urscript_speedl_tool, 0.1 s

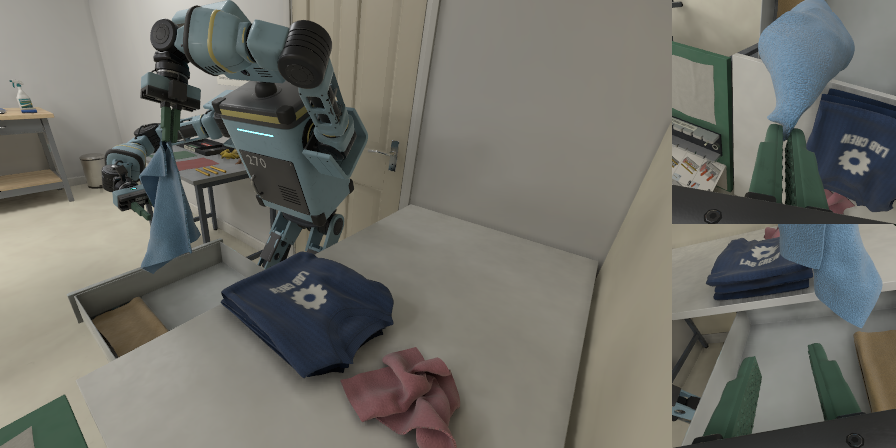R -535 407 883, 80 34 -49, -52 0 -85, 39. L -370 144 728, -3 92 -38, 69 30 66, 5. Base. Camera 1353, 2 43 90, 100 -4 0

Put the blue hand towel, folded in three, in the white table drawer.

speedl(in_tool([0.000, 0.000, 0.000, 0.00, 0.00, 0.00]), a=5) # right
rq_move(165) # right
speedl(in_tool([0.000, 0.000, 0.000, 0.00, 0.00, 0.00]), a=5) # left
rq_move(240) # left
set_base([-0.146, 0.011, 0.00])
